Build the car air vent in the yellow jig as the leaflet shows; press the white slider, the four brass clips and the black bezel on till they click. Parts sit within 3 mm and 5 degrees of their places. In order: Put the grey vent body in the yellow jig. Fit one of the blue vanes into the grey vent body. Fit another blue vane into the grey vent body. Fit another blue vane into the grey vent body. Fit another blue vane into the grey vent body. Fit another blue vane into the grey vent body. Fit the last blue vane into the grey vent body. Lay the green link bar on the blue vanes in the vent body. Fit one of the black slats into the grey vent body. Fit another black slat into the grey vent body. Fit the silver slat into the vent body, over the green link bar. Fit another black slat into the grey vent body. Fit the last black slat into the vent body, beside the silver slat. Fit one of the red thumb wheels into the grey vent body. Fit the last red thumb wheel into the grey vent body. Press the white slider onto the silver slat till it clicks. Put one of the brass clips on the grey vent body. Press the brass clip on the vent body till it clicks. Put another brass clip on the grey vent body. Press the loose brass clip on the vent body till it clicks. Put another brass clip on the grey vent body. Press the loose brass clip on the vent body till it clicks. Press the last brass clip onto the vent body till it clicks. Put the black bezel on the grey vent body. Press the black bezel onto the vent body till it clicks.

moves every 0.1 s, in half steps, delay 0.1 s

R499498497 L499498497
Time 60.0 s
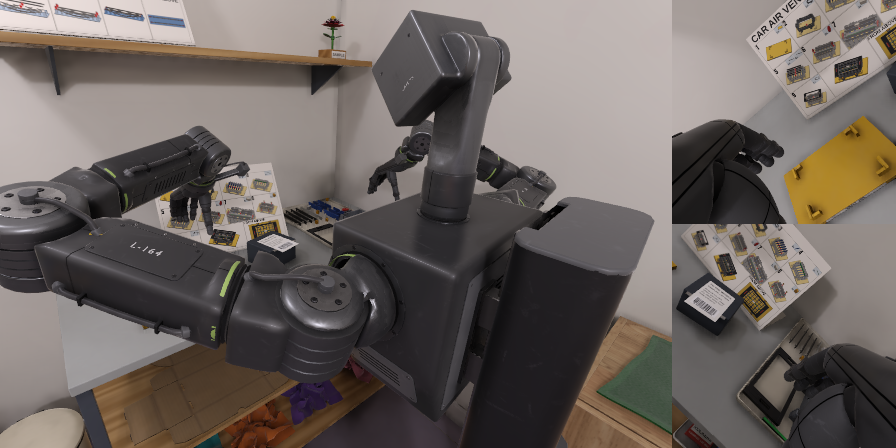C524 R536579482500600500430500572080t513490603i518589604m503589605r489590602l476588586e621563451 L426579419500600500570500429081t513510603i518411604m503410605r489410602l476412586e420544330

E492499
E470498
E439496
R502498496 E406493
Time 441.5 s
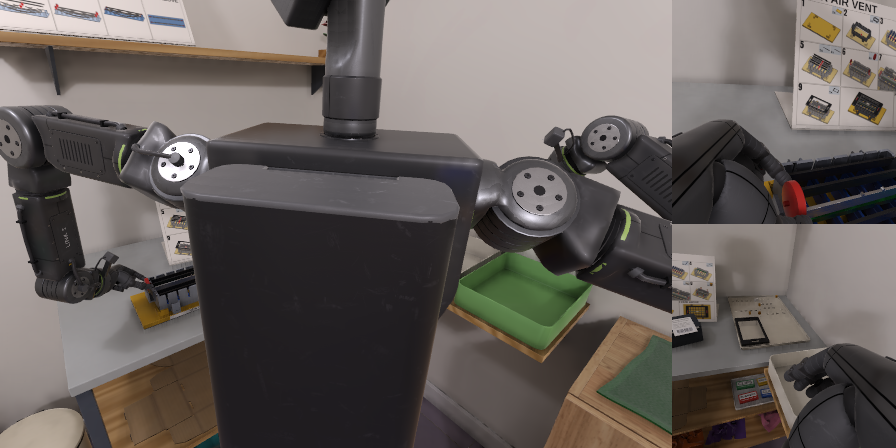C524 R580557404448585498499502600080t513490603i518589604m503590605r489590602l476588586e626556319 L382627431561563548562500421016t513481604i512442605m505463554r492465549l482465544e379529388

L501520499
L501514499
hold
hold
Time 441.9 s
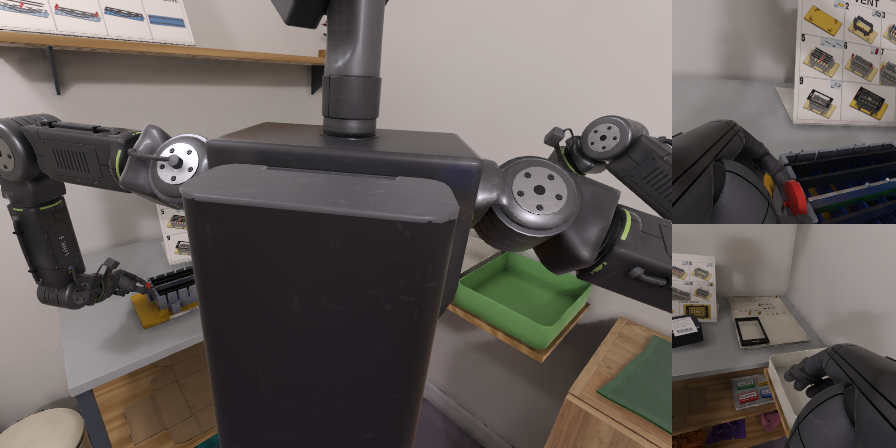C524 R580557404448585498499502600080t513490603i518589604m503590605r489590602l476588586e625556319 L382630431561563548562500421016t514481604i512442605m505463554r492465549l482465544e378532384

hold
L500500500
hold
hold
hold
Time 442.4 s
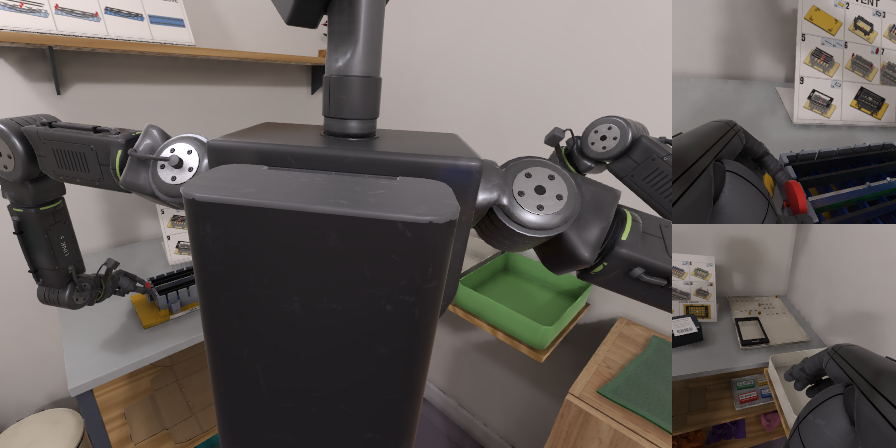C524 R580557404448585498499502600080t513490603i518589604m503590605r489590602l476588586e625556319 L382630431561563548562500421016t514481604i512442605m505463554r492465549l482465544e378532384

Lt499495499i501504499
Lt500499500i500501500
Lt500501500i500499500
L501500499t500502500i500498500
Lt500502500i500497500
Lt500502500i500496500
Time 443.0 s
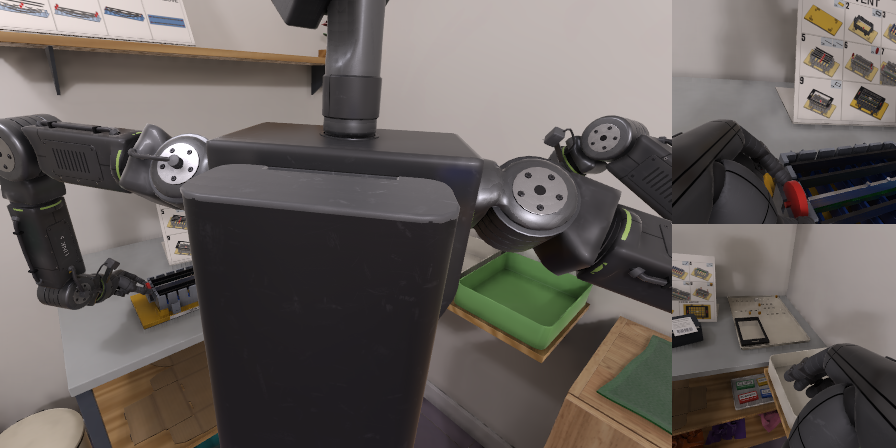C524 R580557404448585498499502600080t513490603i518589604m503590605r489590602l476588586e625556319 L382630431561563548562500421019t514484605i513441605m505463554r492465549l482465544e378532384

Lt500504500i500495500
Li499495500
Lt500502500
Lt499500500i500499500m500501504r500500502l500500501
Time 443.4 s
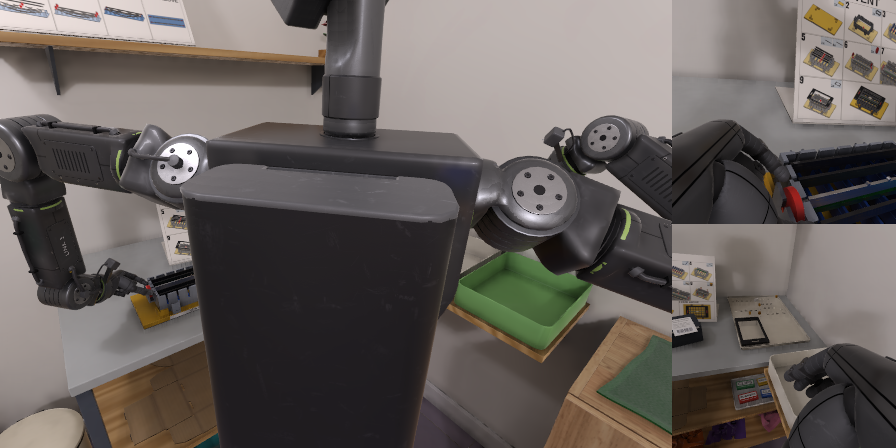C524 R580557404448585498499502600080t513490603i518589604m503590605r489590602l476588586e625556319 L382630431561563548562500421025t514487605i512436605m505463554r492465549l482465544e378532384

Lm500500505l501502503
Lm500500505r500501505l500501503
L499494499m500500505
L500478497r500501504l500500501
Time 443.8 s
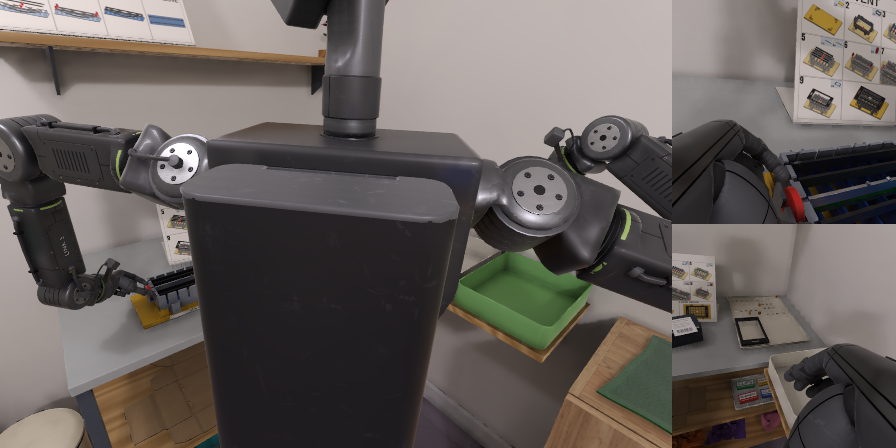C524 R580557404448585498499502600080t513490603i518589604m503590605r489590602l476588586e625556319 L382630431561563548562500421025t513487605i513435605m505463559r492466552l482466547e378532384

L494466492r500500502l500500501
L485460481m500500501r500500502l500500501
L477464471l500500501
L474470469l500500501
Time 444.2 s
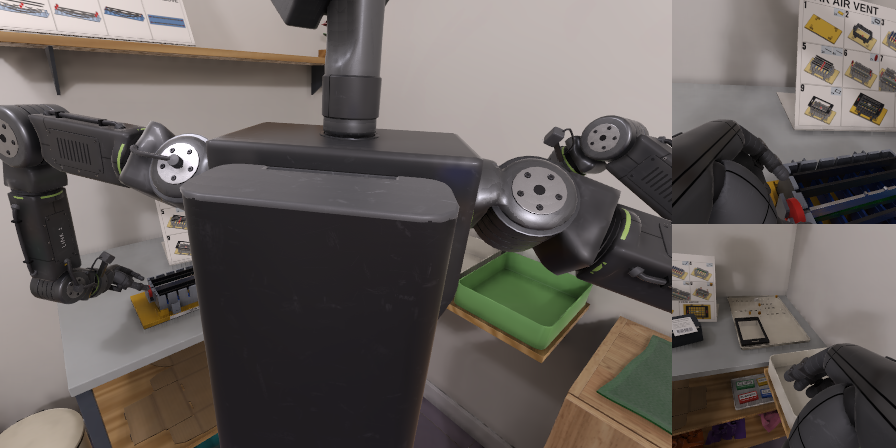C524 R580557404448585498499502600080t513490603i518589604m503590605r489590602l476588586e625556319 L380625429561563548562500421025t513487605i513435605m505463562r492466555l482466548e379528387

L479480473l501501502
L488488484
hold
hold
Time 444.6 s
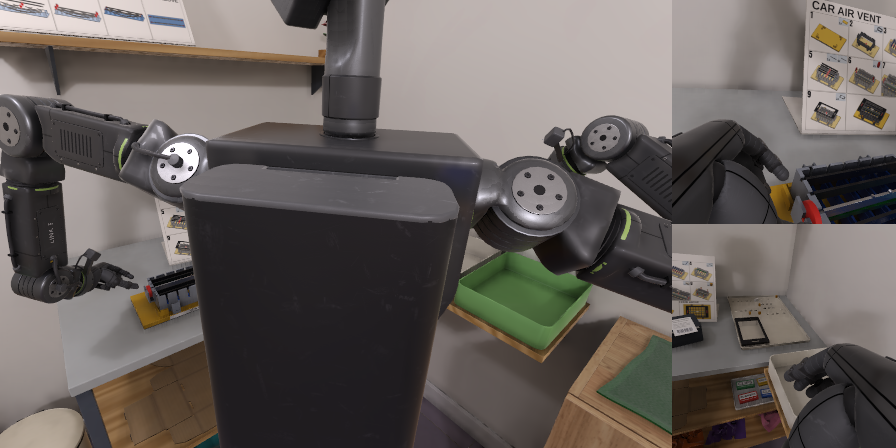C524 R580557404448585498499502600080t513490603i518589604m503590605r489590602l476588586e625556319 L377622425561563548562500421025t513487605i513435605m505463562r492466556l482467550e380525388

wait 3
L501500499
hold
hold
L492480509t499498500i500501500
L481456521t499495500i500506500
L471422533493492499500i500507501
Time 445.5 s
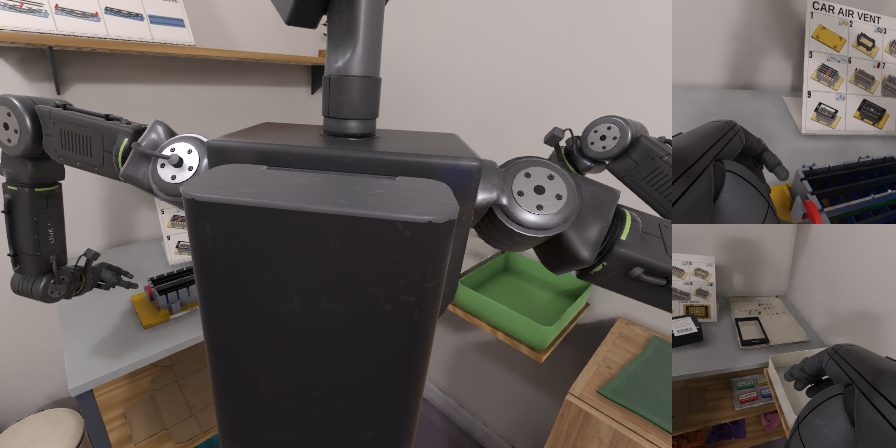C524 R580557404448585498499502600080t513490603i518589604m503590605r489590602l476588586e625556319 L376621426561563548562500421024t513486605i513435605m505463562r492466556l482467550e380525389

L465398539483482498500t500495500i500504500
L463380542477474498500t500495500i500505500
L460374545474472499500
L457374548474470499500t500497499e592390545
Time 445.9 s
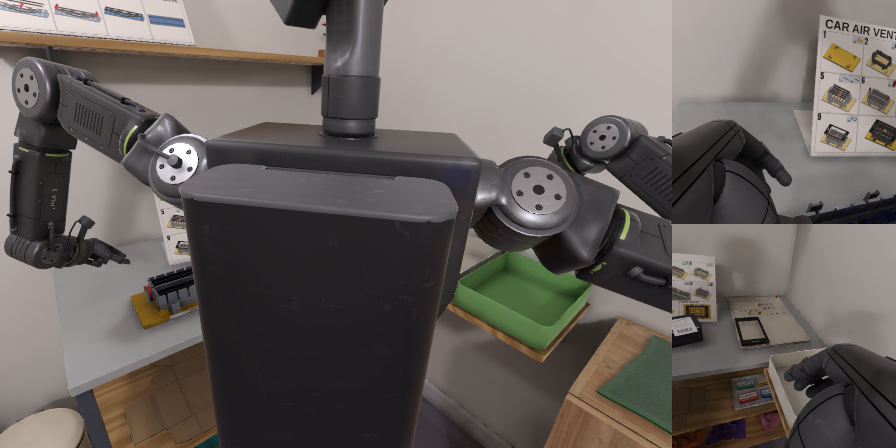C524 R580557404448585498499502600080t513490603i518589604m503590605r489590602l476588586e625556319 L371606432558566547568493427016t512481605i513441605m505463562r492466556l482467550e388510397

L453378552476466500500t501485496i502515496m500500499r500500498l500500499e593404538
L448382558479464503500t501495499i501504499m500500501r500500499l500500501e591422533
L444388562482462505500t501486497i502513496m500500498r500500498l500500499e587440535
L442394564483464507500t500506502i499492502m500500501r500500501l500500501e580458534
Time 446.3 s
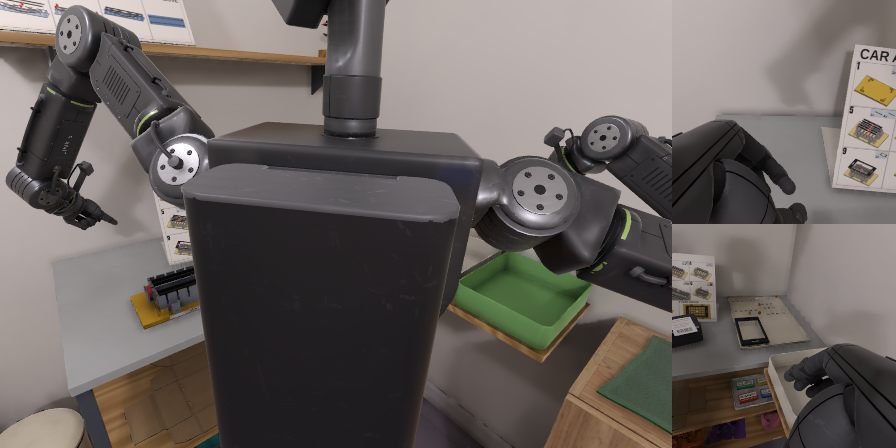C524 R580557404448585498499502600080t513490603i518589604m503590605r489590602l476588586e625555319 L362586441549573547580483443000t513471602i514452603m505463562r492466555l482467549e403493404

L445402564485466508500
L455422553489472506500t499509502
L467442540493478505500
L480466522
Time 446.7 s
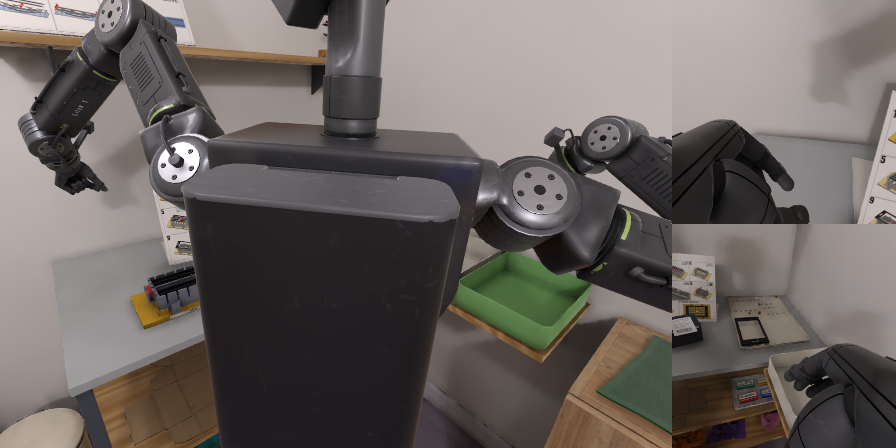C524 R580557404448585498499502600080t513490603i518589604m503590605r489590602l476588586e625556319 L353570451537579548590482461008t513475604i513446605m505463562r492466555l482467550e416488410

L489482509499494501500
hold
L499498499
hold
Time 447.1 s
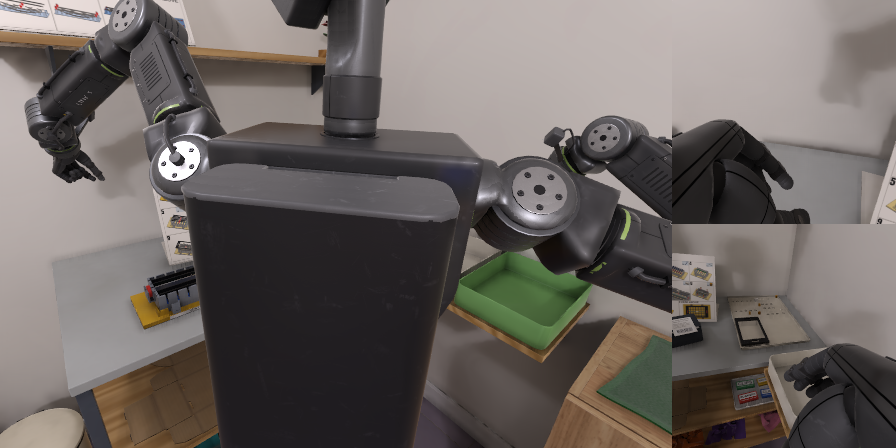C524 R580557404448585498499502600080t513490603i518589604m503590605r489590602l476588586e625556319 L350565454534581549592482466010t512477604i513445605m505463563r492466555l482467550e418488412

hold
B502500498
B507500493
B515501486
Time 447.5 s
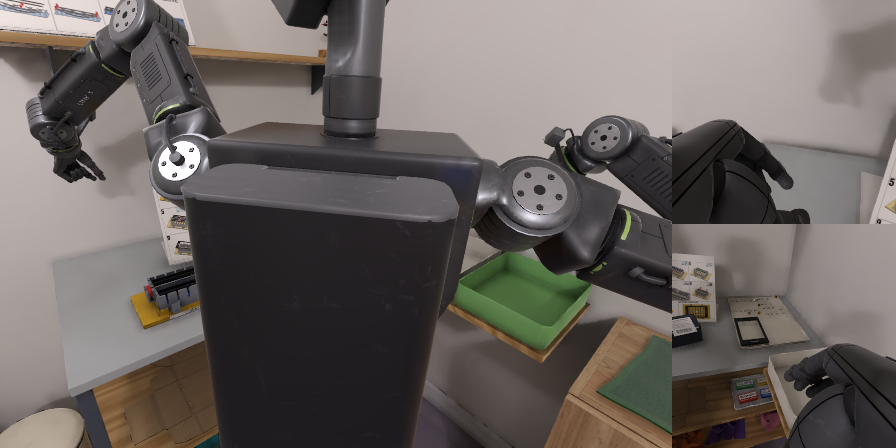C524 R581557404448585498500502600080t513490603i518589604m503590605r489590602l476588586e625556319 L351565456534580549592482466010t512477604i513445605m505463563r492466555l482467550e419488413

B523501478
B531501471
B538500464
B544500458
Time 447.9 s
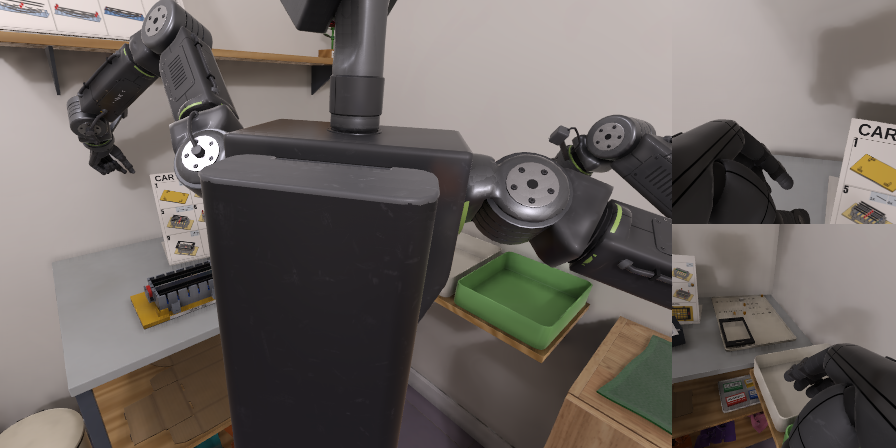C524 R587557409448585502507502600080t513490603i518589604m503590605r489590602l476588586e626556320 L361565477537580546590482459010t512477604i513445605m505463563r492466555l482467550e425488427

B549500453
B553500449
B556500446
B559500444
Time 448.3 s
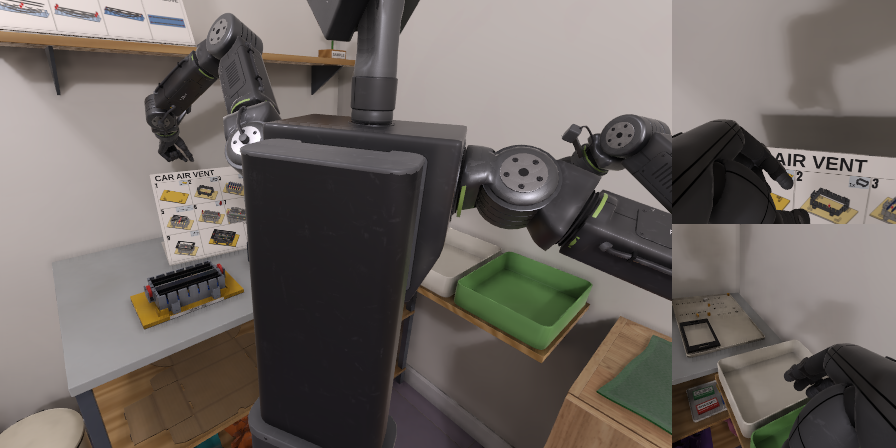C524 R601557417449585510522502598080t513490603i518589604m503590605r489590602l476588586e626556324 L388566518544580540583482447010t512477604i513445605m505463563r492466555l482467550e443488457

B561500442
B561499441
B560499442
B558500444
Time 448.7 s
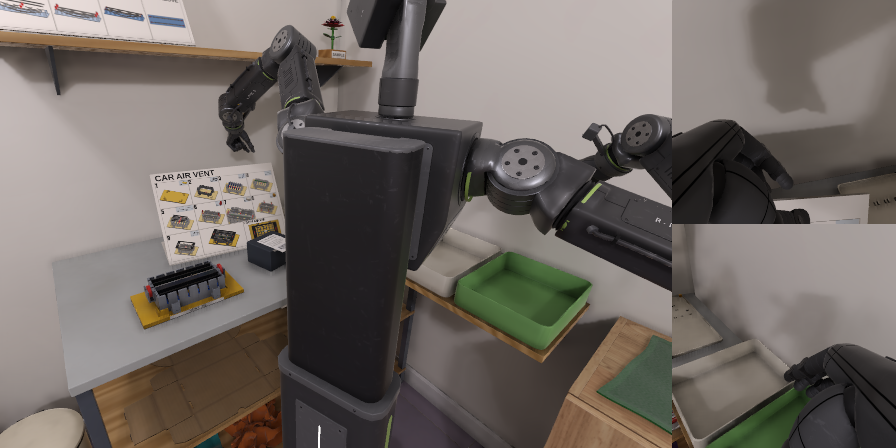C524 R620557424451585519539502592080t513490603i518589604m503590605r489590602l476588586e628556327 L428566561550581532572482433010t512477604i513445605m505463563r492466555l482467550e471488491

B556500447
B552500451
B547500455
B541500460
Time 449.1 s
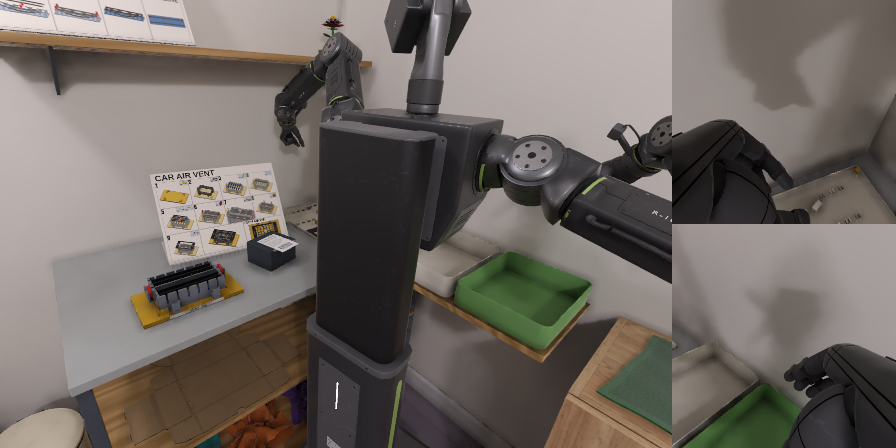C524 R638557428455585526553502585080t513490603i518589604m503590605r489590602l476588586e630556331 L470566593554581523560482422010t512477604i513445605m505463563r492466555l482467550e501488518

B534500467
B527501474
B520501481
L494498496500500500500 B512500488
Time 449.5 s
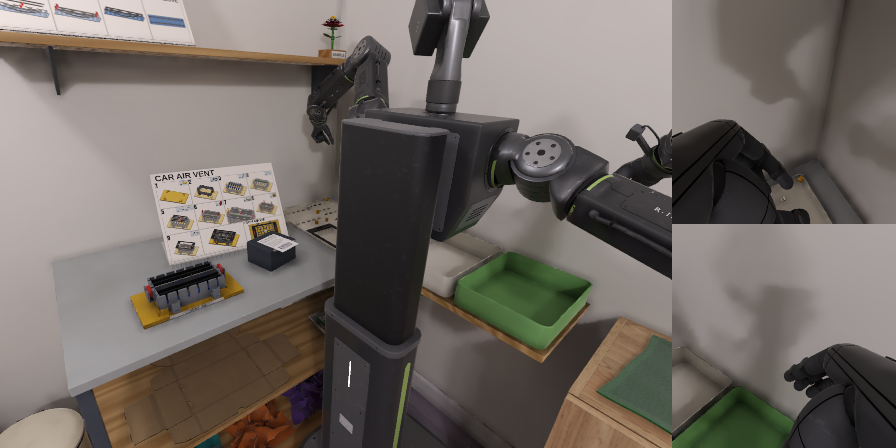C524 R649557428457585531561502579080t513490603i518589604m503590605r489590602l476588586e631556333 L498565609556581518552482417010t512477604i513445605m505463563r492466555l482467550e526488534

hold
hold
L498498496
hold
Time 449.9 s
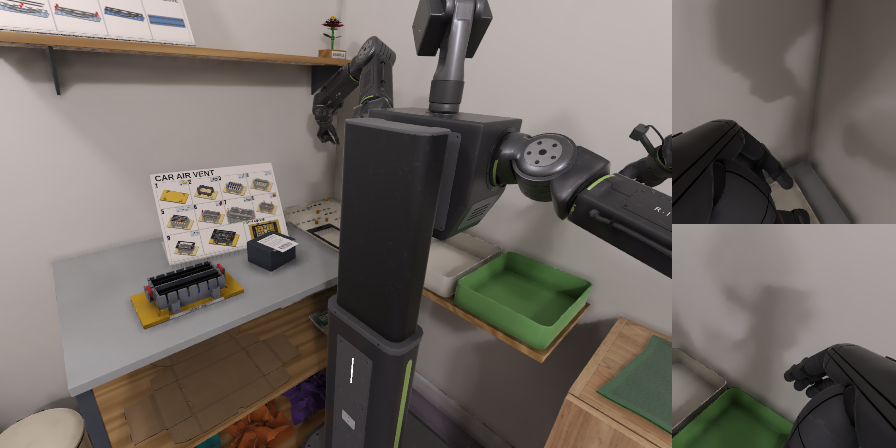C524 R649557427458585531562502579080t513490603i518589604m503590605r489590602l476588586e632556333 L500565610556581517552482416010t512477604i513445605m505463563r492466555l482467550e528488535

hold
L502500502
hold
hold
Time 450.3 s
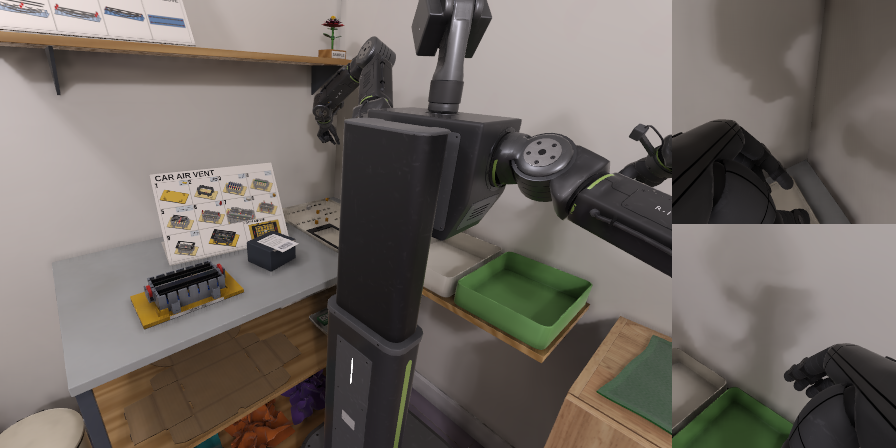C524 R650557428458585531562502579080t513490603i518589604m503590605r489590602l476588586e632555333 L501566610556581517552482416010t512477604i513445605m505463563r492466555l482467550e528488535

hold
hold
hold
hold
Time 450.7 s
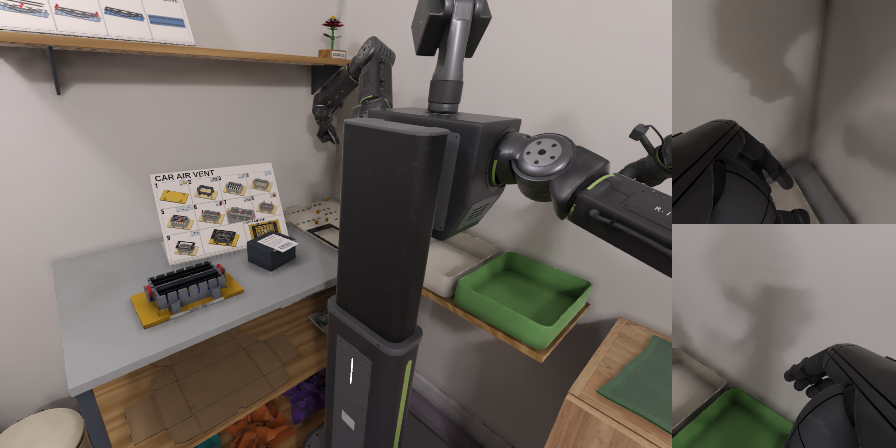C524 R649557427458585531562502579080t513490603i518589604m503590605r489590602l476588586e632556333 L500565610556581517552482416010t512477604i513445605m505463563r492466555l482467550e528488535

R498504498 L498504498
R498518498e500518500 L498518498e500518500
R498536498e500536500 L498536498e500536500
R498552498e500550500 L498552498e500552502
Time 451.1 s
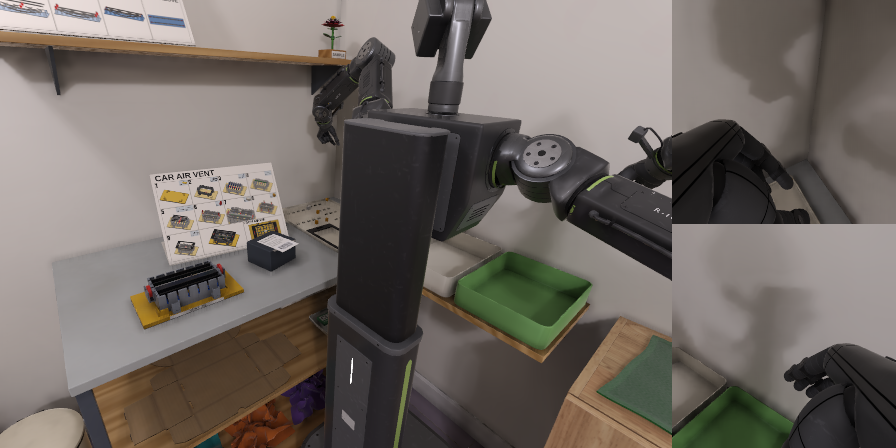C524 R649559427458585531562502579080t513490603i518589604m503590605r489590602l476588586e632556333 L500567610556581517552482416010t512477604i513445605m505463563r492466555l482467550e528489535

R500556498e498554500 L498556498e500556502
R500552498e500552500 L498552498e500554500
R498538498e504544502 L498538498e502544498
hold
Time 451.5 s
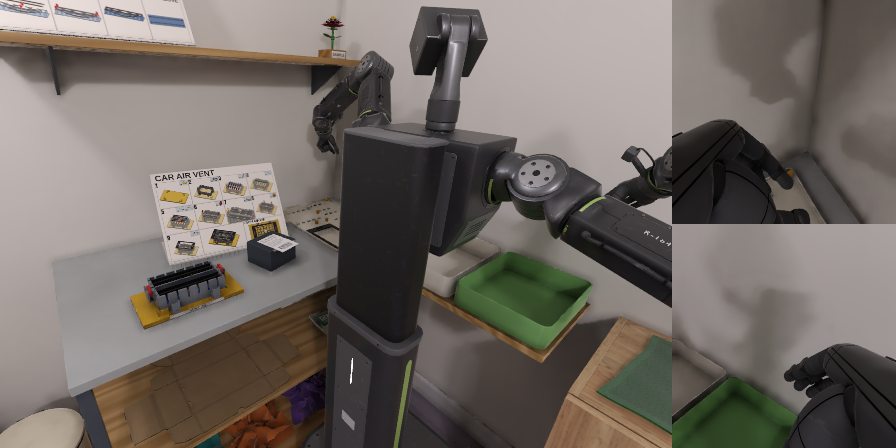C524 R650568427458585531562502579080t513490603i518589604m503590605r489590602l476588586e631565333 L500577610556581517552482416010t512477604i513445605m505463563r492466555l482467550e528498535

hold
hold
hold
L488520501496496506500
L478540505489490513500
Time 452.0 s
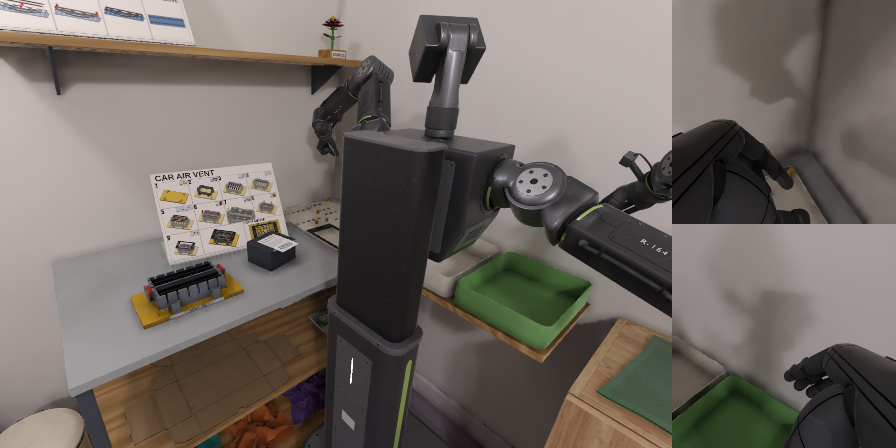C524 R649570427458585531562502579080t513490603i518589604m503590605r489590602l476588586e632568333 L500578610556581517552482416010t512477604i513445605m505463563r492466555l482467550e528501535

L463566508483482521500
L453582511480478527500
L447592513478476529500
L447596513476474531500e527592542
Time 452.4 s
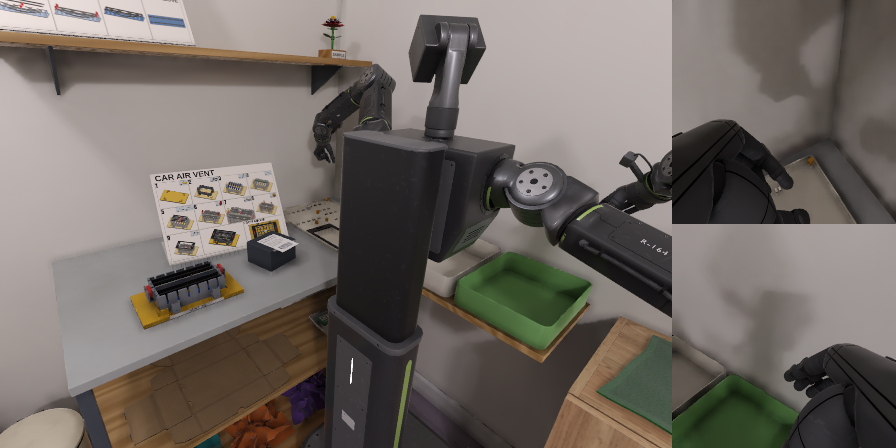C524 R649570427458585531562502579080t513490603i518589604m503590605r489590602l476588586e632568333 L495588611547587514560481422010t512477604i513445605m505463563r492466556l482467550e531508540

R498500498 L449596511478474533500
L451596509482472533500
L455596507488472535500
L457594507492472538500
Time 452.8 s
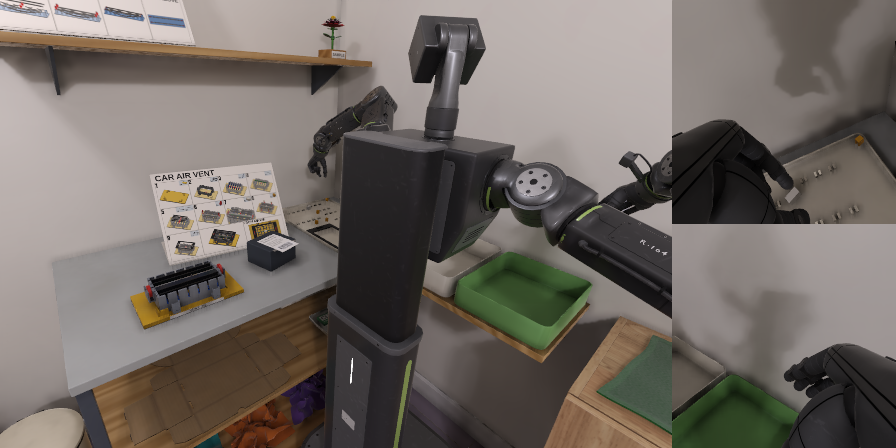C524 R649570427458585531562502579080t513490603i518589604m503590605r489590602l476588586e632569333 L486604613529595508574483435010t512477604i513445605m505463563r492466556l482467550e536525547

L462594506494472538500
L464592506494472538500
L464590506496474534500
L464584506496478530500
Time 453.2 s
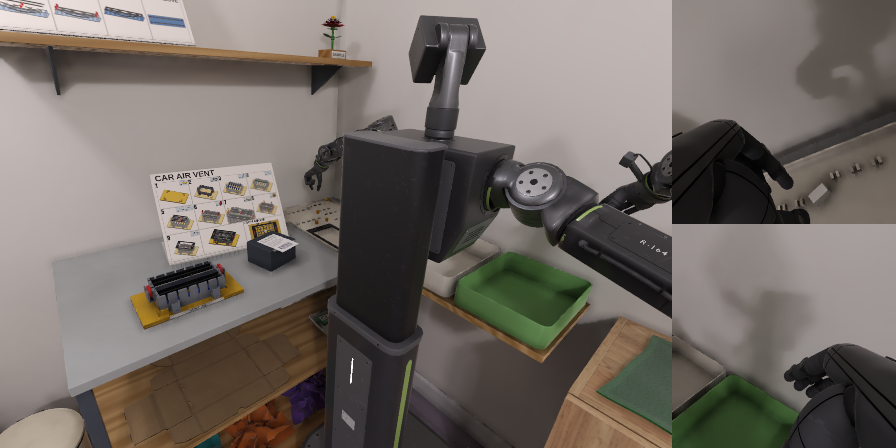C524 R650570427458585531562502579080t513490603i518589604m503590605r489590602l476588586e632569333 L478620615507600505586497449010t512477604i513445605m505463563r492466556l482467550e542548549

L464568504499484520500
L464552502
L474530500e472528500
hold
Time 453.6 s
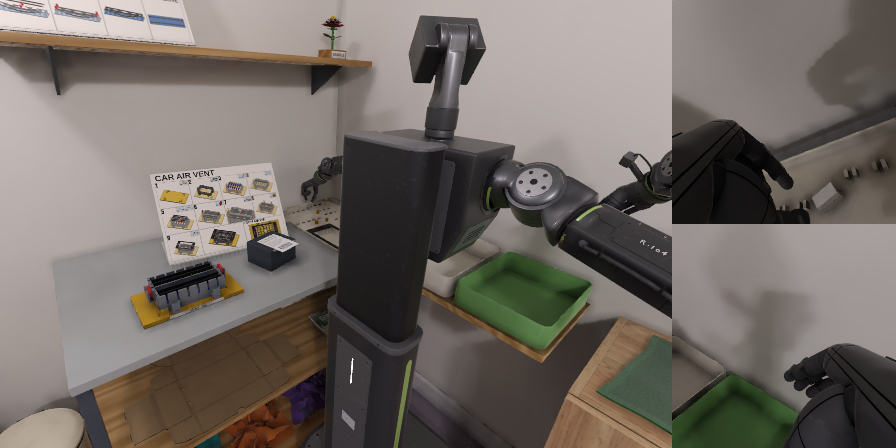C524 R649570428458585531562502579080t513490603i518589604m503590605r489590602l476588586e632569333 L472633616493600503590508458010t512477604i513445605m505463563r492466556l482467550e540568547

L496502500
hold
hold
hold
L503508508
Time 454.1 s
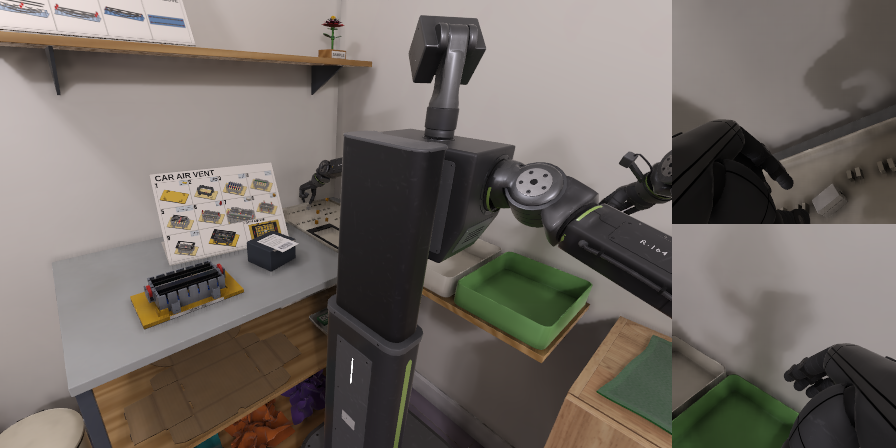C524 R649570427458585531562502579080t513490603i518589604m503590605r489590602l476588586e632569333 L470635616492600504590509458010t512477604i513445605m505463563r492466556l482467550e538569548

L509518517
L509526519
L507530516
L503528508
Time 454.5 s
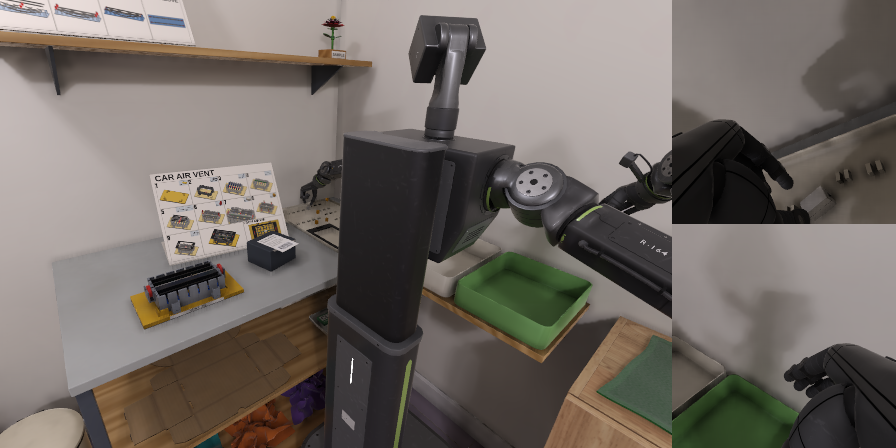C524 R649570427458585531562502579080t513490603i518589604m503590605r489590602l476588586e632569333 L472637618492600504591508458010t512477604i513445605m505463563r492466556l482467550e536572547

L502526504
L500516500500500500500
L500508498
hold
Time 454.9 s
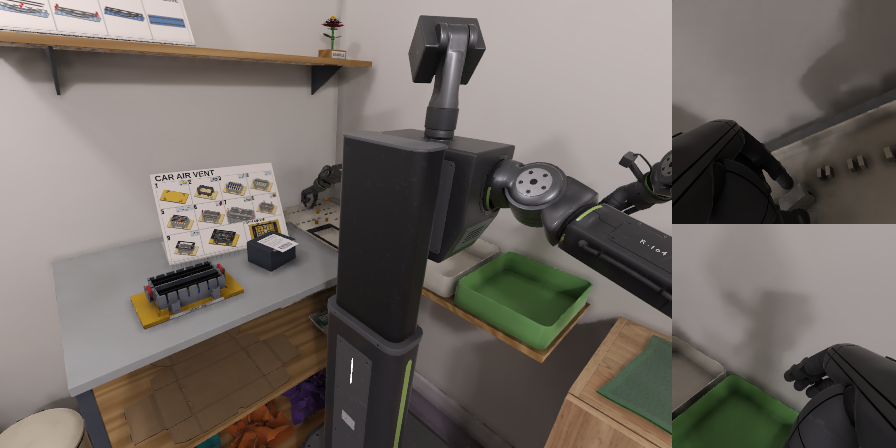C524 R649570427458585531562502579080t513490603i518589604m503590605r489590602l476588586e632569333 L472642620492600503591509458010t512477604i513445605m505463563r492466556l482467550e532576546

hold
Lt500495500i500504500
hold
Li500504500
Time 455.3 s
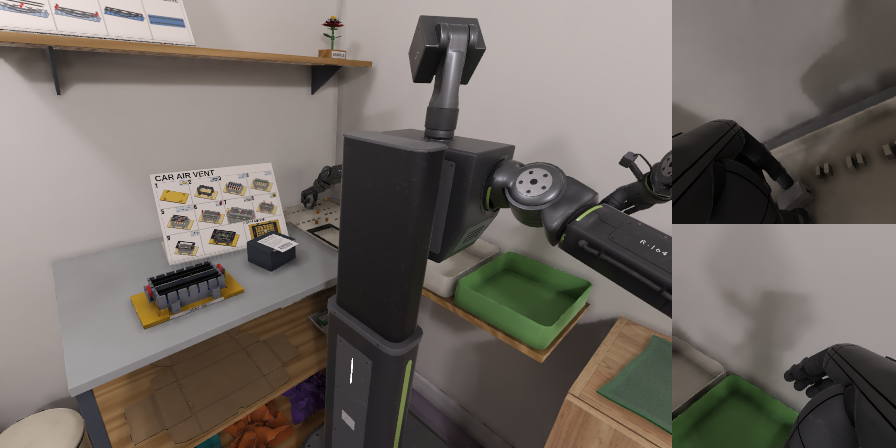C524 R649570427458585531562502579080t513490603i518589604m503590605r489590602l476588586e632569333 L472642620492600503590509458007t512475604i513446605m505463563r492466556l482467550e532576546

Lt500496500i500505500
Lt500496500
Lt500498500i500502500
Lt501496498i501504498m500500499l500500499
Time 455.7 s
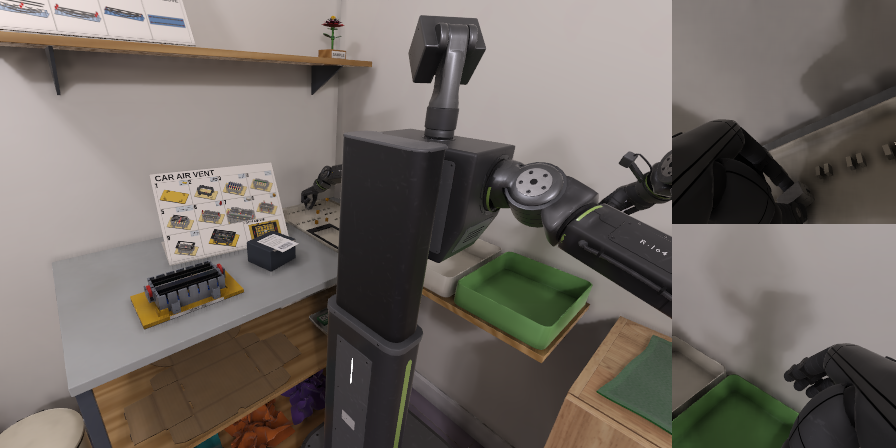C524 R649570427458585531562502579080t513490603i518589604m503590605r489590602l476588586e632569333 L472642620492600503590509458002t512471605i513449606m505463563r492466556l482467550e532576546

Lt501492497i502509497m500500497r500500497l500500498
Ll501500498
Lt501491497m500500497l501500498
Lm500500497r500500498l501500498
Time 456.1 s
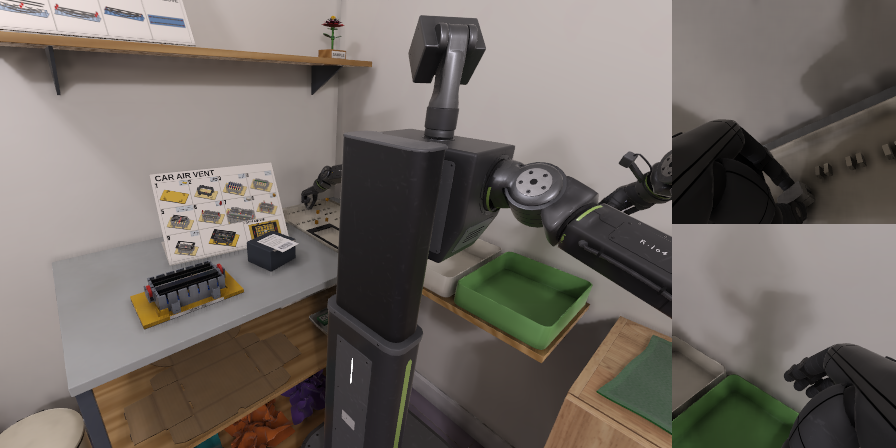C524 R649570428458585531562502579080t513490603i518589604m503590605r489590602l476588586e632569333 L472642620492600503590509458001t513471604i514451605m505463560r492466553l482467548e532576546

Lr500500498
L500496498t501492498m500500497r500500498l500500498
L500480498
L500462500m500500497r500500498l500500498
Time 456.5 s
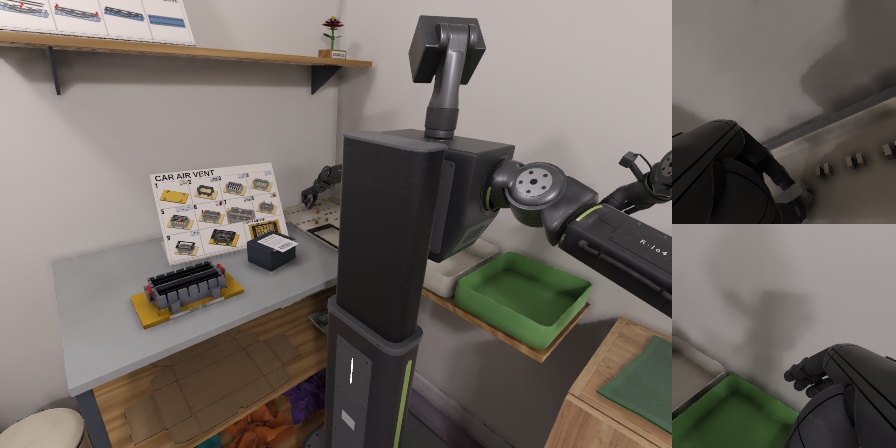C524 R649570427458585531562502579080t513490603i518589604m503590605r489590602l476588586e632569333 L472642620492600503590509458001t513471604i514450605m506463557r492466551l483467546e532576546

L498452498
L498452498
L498466498m500499498r500499498l500499499
hold
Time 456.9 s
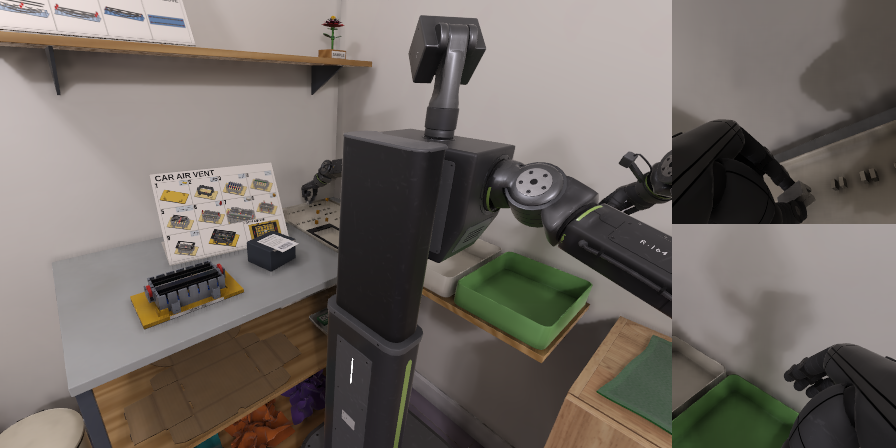C524 R649570427458585531562502579080t513490603i518589604m503590605r489590602l476588586e632569333 L472635620492600504590509458001t513471604i514450605m506463554r492466549l482467545e535572547

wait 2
Lr499499499l500499499
hold
L501488490e512484503
L501472476e532466502
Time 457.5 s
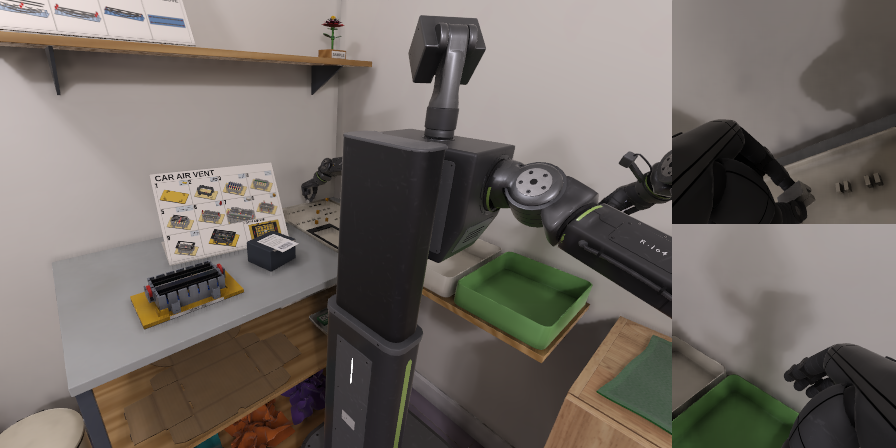C524 R649570427458585531562502579080t513490603i518589604m503590605r489590602l476588586e632569333 L472633620492600503590509458002t513471604i514450605m506462553r491465547l482465543e536570547

L505462450498500496500e548438503
L509460420495502488500
L513466395489502479500
L516472379486504473500
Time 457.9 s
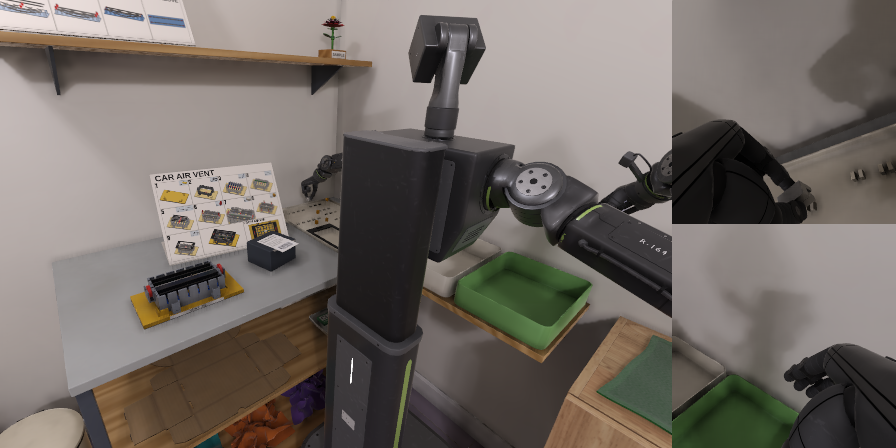C524 R649570428458585531562502579080t513490603i518589604m503590605r489590602l476588586e632568333 L473628613495600503591506458002t513470604i514450605m506462553r491465547l482465543e543561548

L518478371484504471500
L518480369482504469500e480374495
L518480369482506467500
L516478371480506465500
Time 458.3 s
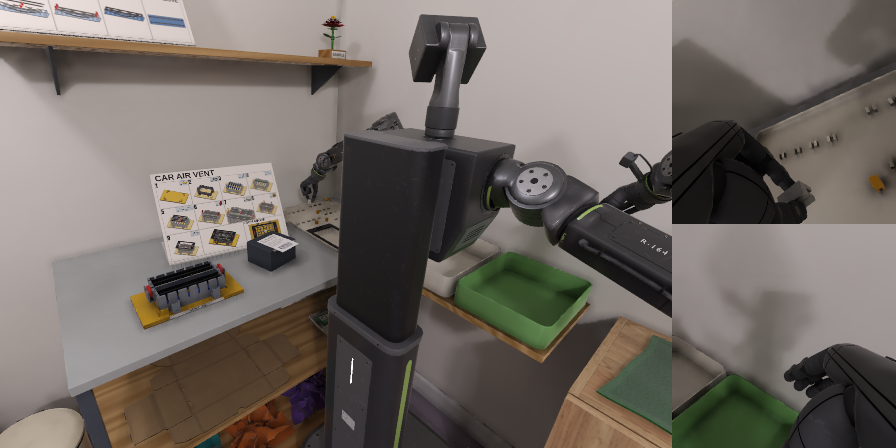C524 R649570427458585531562502579080t513490603i518589604m503590605r489590602l476588586e632568333 L476624593510599496589489456002t513470604i514450605m506462553r491465547l482465543e545539548

L514474373480510467500
L510466376482514473500
L503454388483522481500
L496440402485530489500
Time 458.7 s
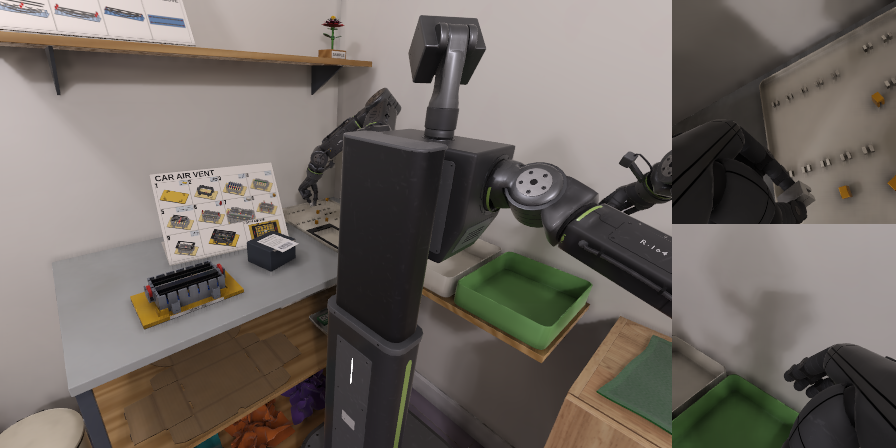C524 R649570427458585531562502579080t513490603i518589604m503590605r489590602l476588586e632569333 L479620571527595485583469454002t513470604i514450605m506462553r491465547l482465543e538522545

L491436421488534495500
L489442443490530499500t502492498r500499499e497452476
L490460463494522500500e499468482
L493478482e499484490
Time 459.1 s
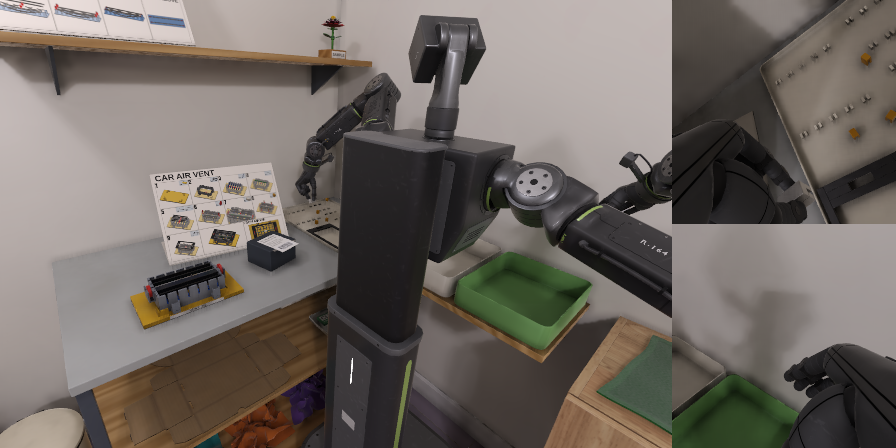C524 R649570427458585531562502579080t513490603i518589604m503590605r489590602l476588586e632569333 L479610557527592474573462443002t513470604i514450605m506462553r491464547l482465543e536512541

Le500496498
hold
L498498498498500500500
hold
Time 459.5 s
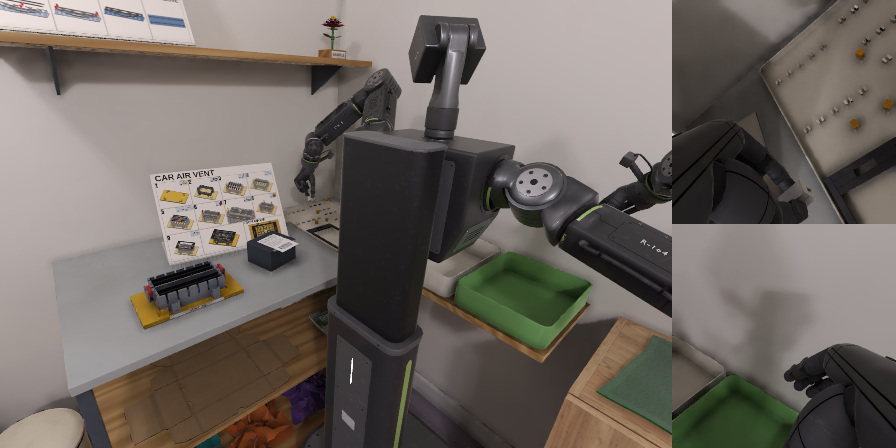C524 R650570427458585531562502579080t513490603i518589604m503590605r489590602l476588586e632568333 L478607555526592471570461439002t514471604i514450605m506462553r491464547l482465543e536510540

hold
hold
B499500501
B494496508
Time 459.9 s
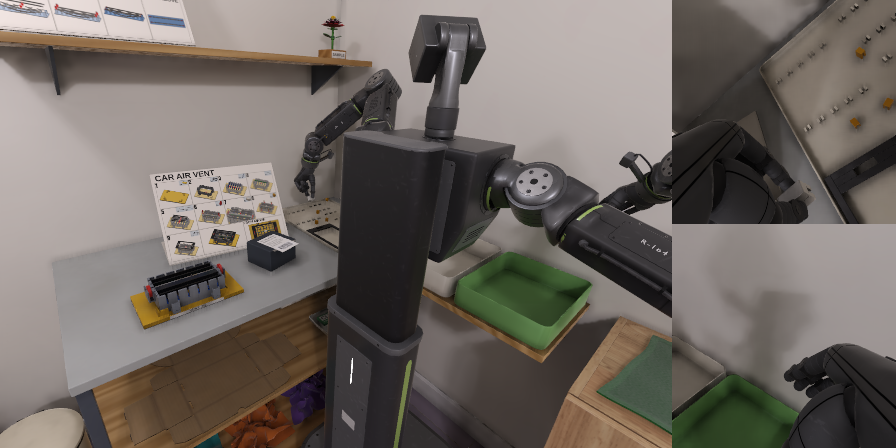C524 R649570427458585531562502579080t513490603i518589604m503590605r489590602l476588586e632568333 L478607554526592470570461440002t514471605i514450605m506462553r491464547l482465543e536510540

B486490522
B476482538
B467476552
L497496490 B461471561
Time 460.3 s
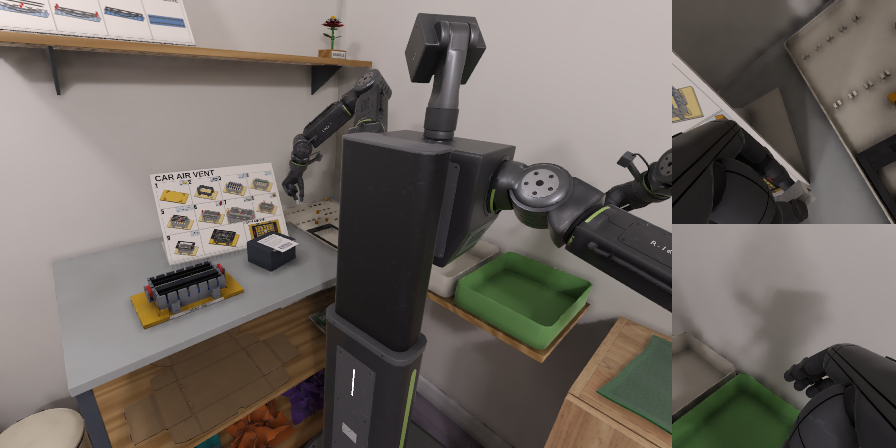C524 R647570428455585527555502584080t513490603i518589604m503590605r489590602l476588586e636569331 L465607540528592472574461446002t514471605i514450605m506462553r491464547l482465543e527510532

B458468567
B457467569
B459468566
B463472559
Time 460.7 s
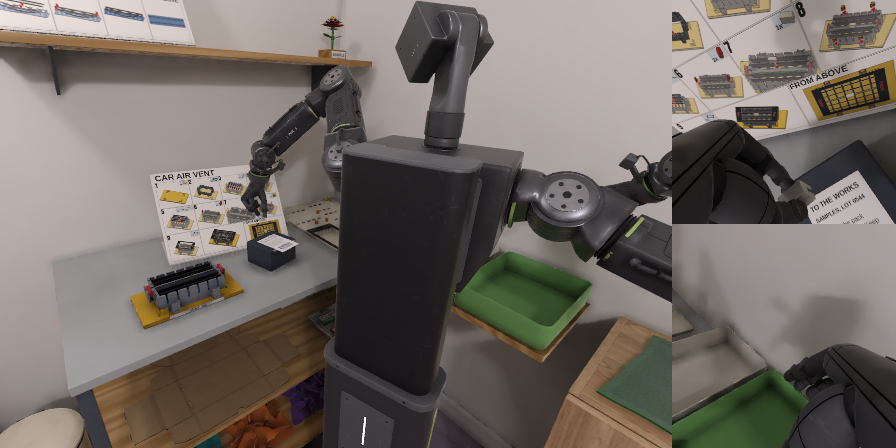C524 R640570425451585518537502593080t513490603i518589604m503590605r489590602l476588586e649569329 L439607498534592479584461462002t514471605i514450605m506462553r491464547l482465543e503510504

B469477549
B477483536
B487491521
hold
